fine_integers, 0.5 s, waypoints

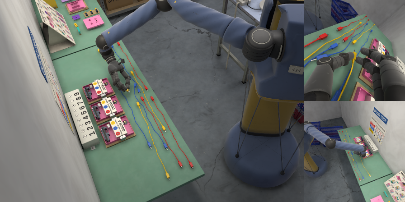R 85 -947 63, 66 55 -51, 75 -44 50, 9, tips 0 -12 173, 15 27 178, -15 13 177. Base. Camera 1211 -520 1375, -61 -15 -78, -14 99 -8
8550,-94723,6266,-21443,-16398,-15359,924,0,-1169,17256,1517,2662,17803,-1517,1347,17703,0,0,0

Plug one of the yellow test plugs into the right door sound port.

7381,-98556,11530,-19829,-23797,-10920,0,0,87,16603,1517,2672,17797,-1517,-665,16782,5,-6,7
